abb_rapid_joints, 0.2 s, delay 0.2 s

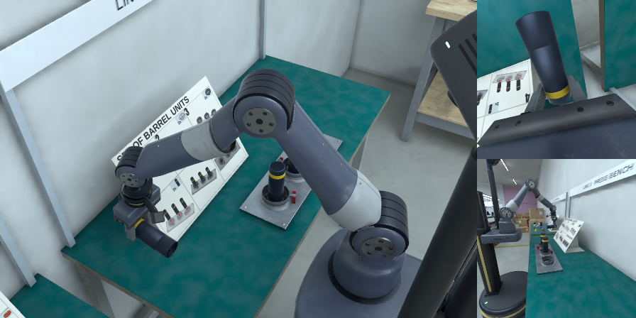R joints -18 46 76 -2 50 22, 578 168 147, 14 2 -99, 4 100 3, 44. Torso joints 544. Base. Camera -6 666 1069, 37 -62 -69, -86 -50 -1
MoveAbsJ [-18.4,46.4,75.5,-1.6,50.1,22.0], vmax, fine, tool0;
g_MoveTo 44.2;
Set_torso [543.7];
Set_base [0.0,0.0,0.0];

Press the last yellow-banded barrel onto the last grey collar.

MoveAbsJ [-13.0,30.2,96.1,-1.8,39.7,16.7], vmax, fine, tool0;
g_MoveTo 32.2;
Set_base [0.0,0.2,0.0];
